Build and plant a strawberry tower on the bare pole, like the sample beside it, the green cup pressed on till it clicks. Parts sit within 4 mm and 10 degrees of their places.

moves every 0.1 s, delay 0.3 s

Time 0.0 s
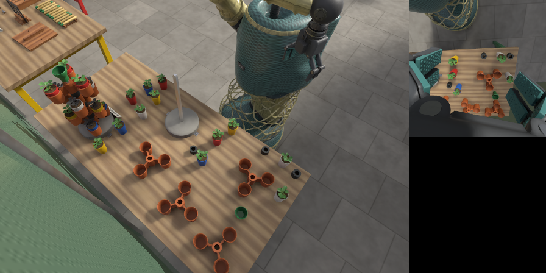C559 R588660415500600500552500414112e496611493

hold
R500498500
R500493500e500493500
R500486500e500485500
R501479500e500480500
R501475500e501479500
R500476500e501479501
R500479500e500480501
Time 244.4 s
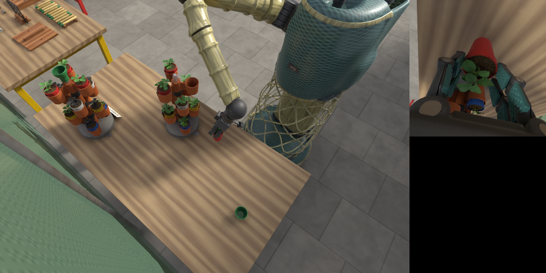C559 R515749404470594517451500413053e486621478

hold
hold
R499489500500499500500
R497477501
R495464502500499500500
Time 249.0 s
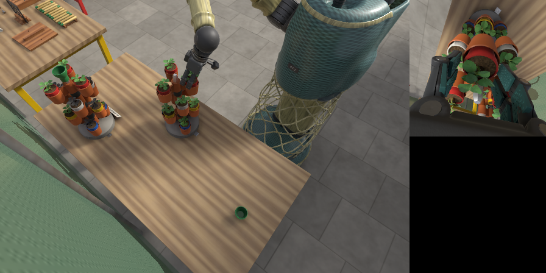C559 R484690431469594514460500408063e487603538

R523475485500500499500
R534482477499499498515
R539491471499499498500
R540499468499499498500
R537511466499498497500
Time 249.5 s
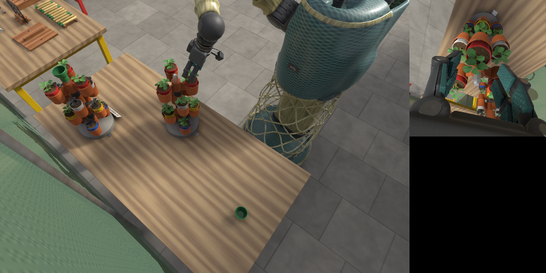C559 R490675427469594513460500408063e491596536

R533520466499498497500
R529528466499498497500
R526532466499498497500
R523535467498498497500
R521536468498498497500
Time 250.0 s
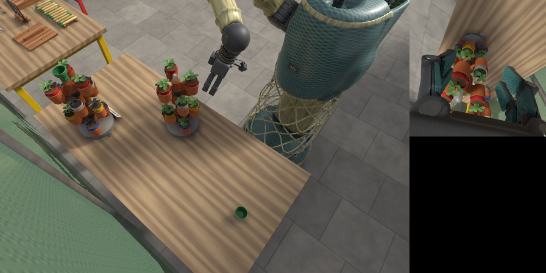C559 R510677410473596511463500407078e495591516

R520536468498497497500
R520537467
R520536465499498498500
R520535464499497497500
R518535464498498497500
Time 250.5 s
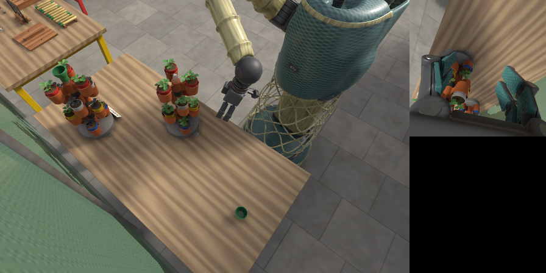C559 R522694394477597509466500406078e496597492

R516534463498498497500
R515532461498498497500
R512531459498498497500
R509530457498498497500
R506530456498498497500
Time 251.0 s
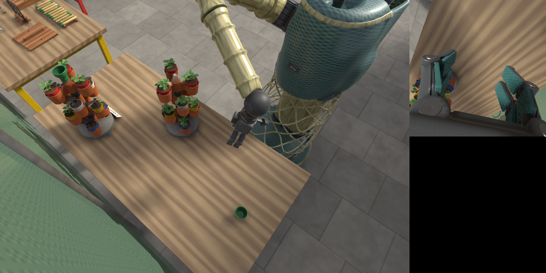C559 R534715372482598506470501405078e498608468

R505529456498499496500
R504529456498499496500
R502529455498499497500
R502529455498499497500
R502528455498499496500
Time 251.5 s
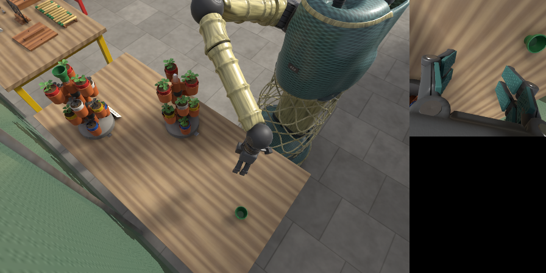C559 R539731348488599504473501404078e502625447

R500528455498499496500
R499528457497499497500
R500526459497499497500
R500520467498499498500
R499515477499499499500
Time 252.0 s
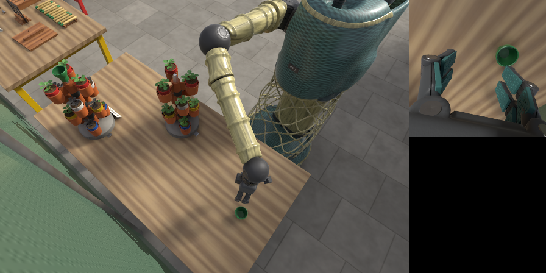C559 R541746323496600503475501403078e510646430

R499508488
R499503497499500500500
hold
hold
hold
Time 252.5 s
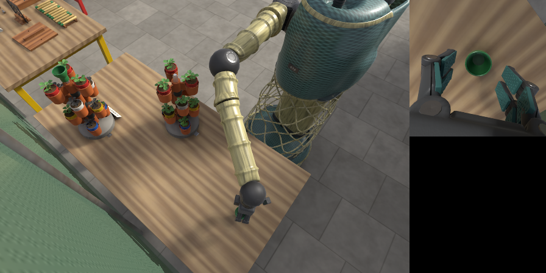C559 R542756308500600501476501403078e519661420

hold
R499500500
hold
hold
hold
R499510501
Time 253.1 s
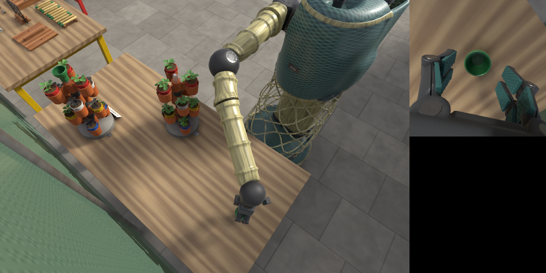C559 R541756308500600500476500403078e518660420

R499520501
R500524500
R500523500
R500520500499500500500
R500515501
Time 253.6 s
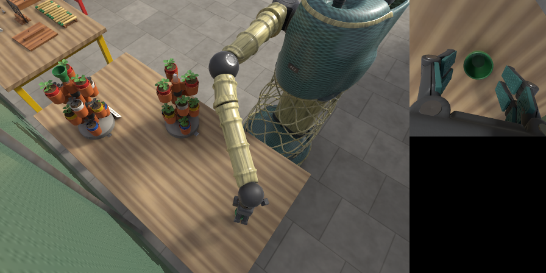C559 R541762308500600500476500403078e518663420

R500508501
R500502500
hold
R500499500500500500460
R500499500500500500460
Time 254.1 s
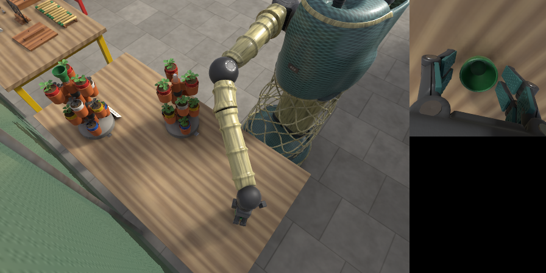C559 R541770308500600500476500403078e519669419

R500500500500500500460
R500500500500500500460
R500500500500500500490
R500500500500500500490
R500500500500500500490
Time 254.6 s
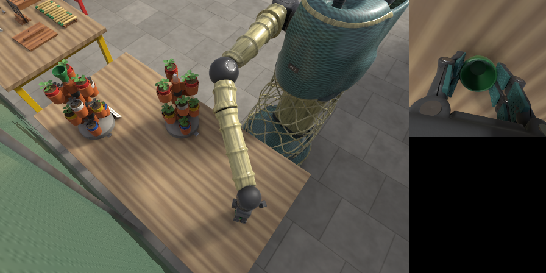C559 R541770308500600500476500403052e519669419

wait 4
R500488501
R499476503
R495468510
R492466519e483470517
R488464524500499500500e480465522
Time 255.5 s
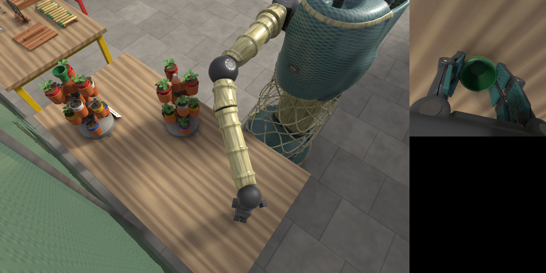C559 R541768308500600500476500403052e518668419

R487464527
R486464530501499500500
R485464532501499500500
R485463533501499500500
R484462534501498500500
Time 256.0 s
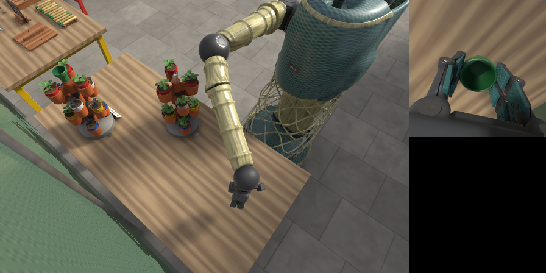C559 R535747320499600499477499403052e509651430

R484463535
R483463535501499500500
R482463535501499501500
R482463536501499500500
R482463536501499500500
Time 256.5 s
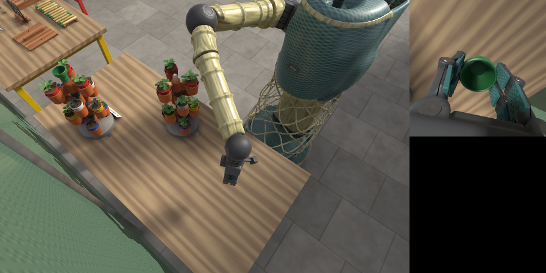C559 R527729337499600499480499402052e497635448

R481464536501499500500
R480465536501499500500
R480465536501499500500
R479465536
R478466536e493484542
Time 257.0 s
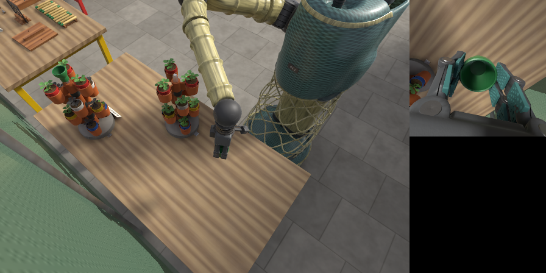C559 R516707358498600499482499402052e489622470

R477468537501499499500e494486542
R476469537
R475470537
R475470538
R475471539501499500500
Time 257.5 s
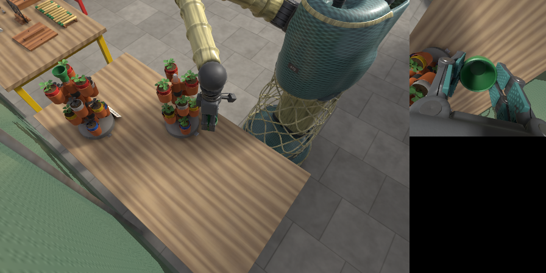C559 R504689378499600499483499401052e484614494

R474472538
R472473538500499499500
R472475539
R470479540
R468485540
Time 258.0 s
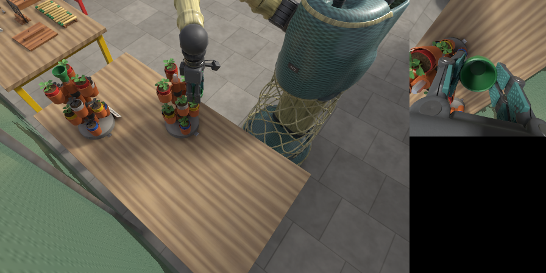C559 R490672399499600499485499401052e482610517

R465492539
R463498538
R463505535
R464510531501500500500
R471511523
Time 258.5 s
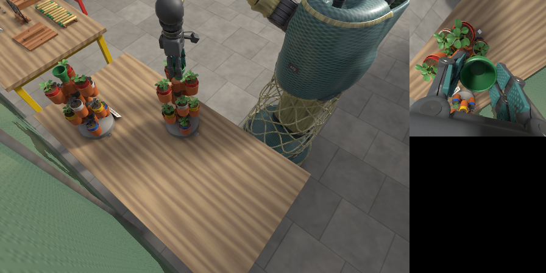C559 R472664421500600499485499401052e481613540

R480509515
R491505507
hold
hold
hold
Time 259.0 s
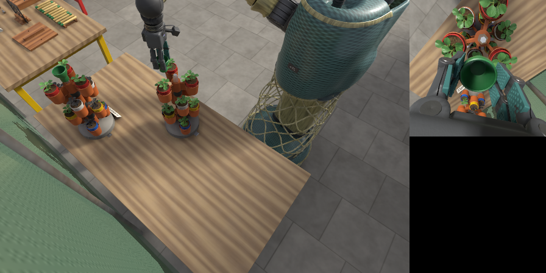C559 R456669434501600500485500401052e480620552

hold
R500500500
R506500499
R517502497
R524504496
R525505496
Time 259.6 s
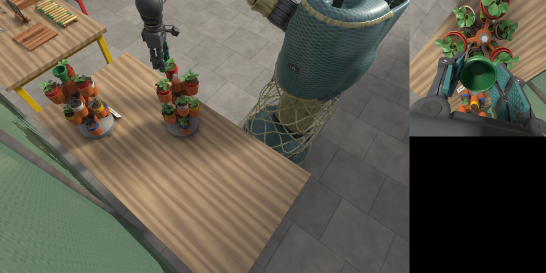C559 R456669434500600500485500401052e480621553

R520507497
R511509499
R504510499
R502510499
R501510500
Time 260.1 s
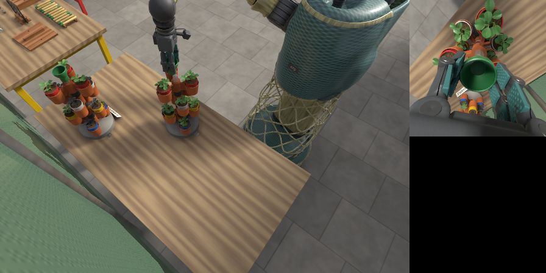C559 R467672433500600500485500401052e480620553

R501510500
R500509500
R500508500
R500507499
R500509500
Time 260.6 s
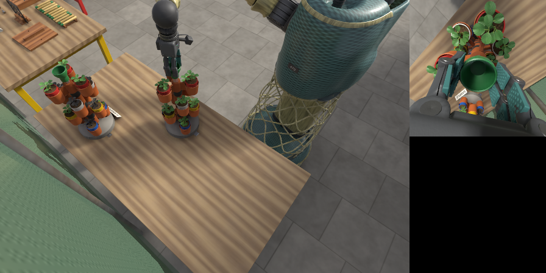C559 R468678433500600500485500401052e479622553

R500512500
R500516500
R499516501
R499516501
hold
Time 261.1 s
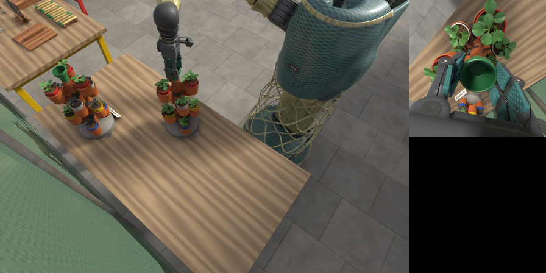C559 R468679433500600499485499401051e479622553

hold
R499512501
R499509501
R499506501
R499503501
R499500501e498504499
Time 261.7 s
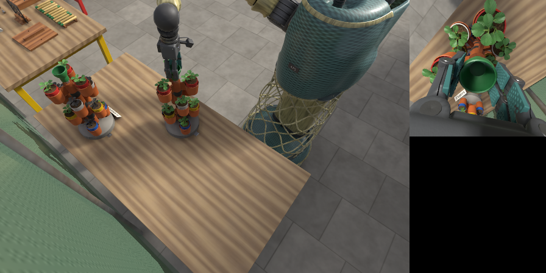C559 R468680433500600499485499401051e479623553

R499498501e499502499
R499497501
hold
hold
R499498501
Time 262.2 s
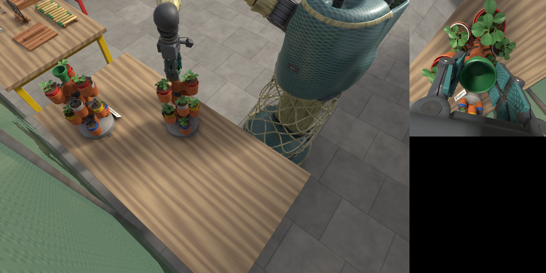C559 R468680433500600499485499401051e479624553

R499499501501500500527
R499500501
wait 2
R501498499
R501488499
R502476501
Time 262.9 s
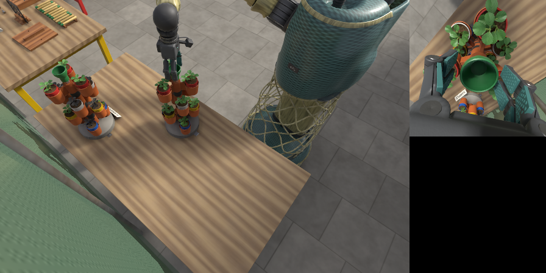C559 R468680433500600499485499401079e479623553

R509468504
R519464507
R528465509
R532468510
R529475508
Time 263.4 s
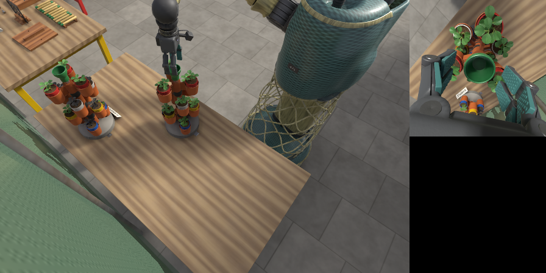C559 R469671434500600500485500401078e480620554

R521482506
R511491502
hold
hold
R500501500
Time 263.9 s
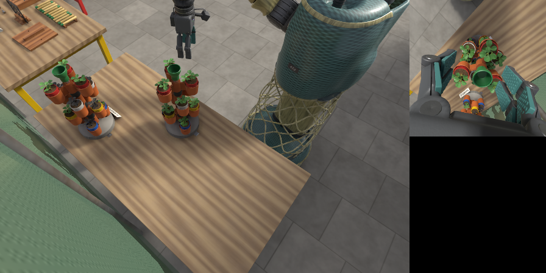C559 R484655438499600500485499401078e485613558

hold
hold
hold
hold
hold
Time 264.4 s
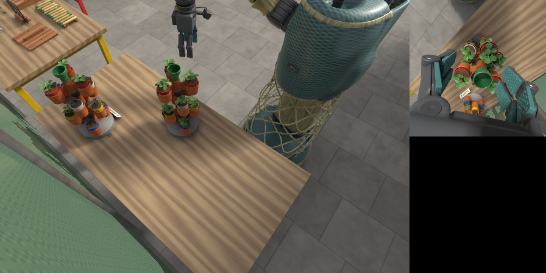C559 R485655439500600500485500401078e485613558

hold
hold
hold
hold
hold
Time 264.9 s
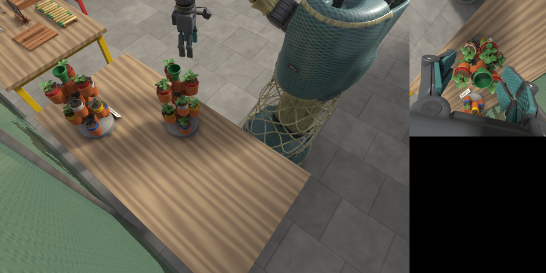C559 R485655439500600500485500401078e485613558

done
